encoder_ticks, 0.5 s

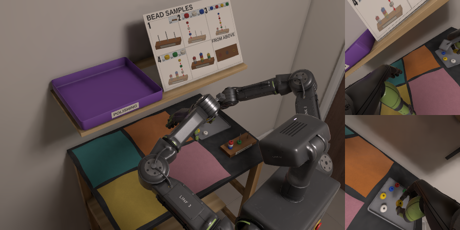R joints -50 136 30 96 78 -40 71, 574 -330 77, 0 0 -100, 97 -25 0, 8, tips 15 30 124, 15 62 125, 7 45 63, -10 42 56, -22 42 51. L joints 105 7 -77 90 -112 99 -101, 488 -62 234, 0 0 -100, -100 0 0, 96, tips 15 12 123, 21 -106 124, 4 -106 125, -13 -107 122, -28 -104 102. Torso joints 312. Base. Camera -127 656 1119, 53 -55 -65, -71 -70 2
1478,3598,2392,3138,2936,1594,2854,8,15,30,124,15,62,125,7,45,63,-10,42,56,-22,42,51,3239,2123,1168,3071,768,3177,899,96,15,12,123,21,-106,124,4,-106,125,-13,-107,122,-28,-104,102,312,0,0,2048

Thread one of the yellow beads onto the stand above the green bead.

1652,3446,2329,3306,2948,1567,2693,0,16,42,120,17,51,122,7,45,63,-10,41,57,-21,42,50,3239,2124,1168,3071,768,3176,898,96,15,12,123,21,-106,124,4,-106,125,-13,-107,122,-28,-104,102,312,0,0,2048
